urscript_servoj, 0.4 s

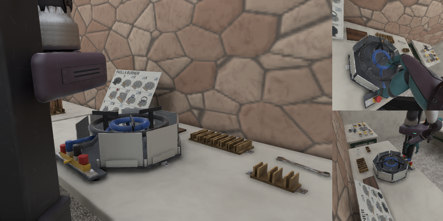R joints -11 39 33 110 124 -72 -25, 418 138 1093, 0 0 -100, 22 -98 0, 70, tips 15 4 125, 24 89 126, 6 89 125, -10 40 66, -21 39 60. Torso joints 882. Base. Camera -470 -367 1189, 96 20 -22, 20 -98 -2
servoj([-0.1883, 0.6865, 0.5821, 1.9215, 2.1655, -1.2630, -0.4391])
rq_move(68)
set_thumb([0.015, 0.004, 0.125])
set_index([0.024, 0.089, 0.126])
set_middle([0.006, 0.089, 0.125])
set_ring([-0.010, 0.040, 0.066])
set_little([-0.021, 0.039, 0.060])
set_torso([0.882])
set_base([0.000, 0.000, 0.0000])

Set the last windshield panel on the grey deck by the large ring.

halt
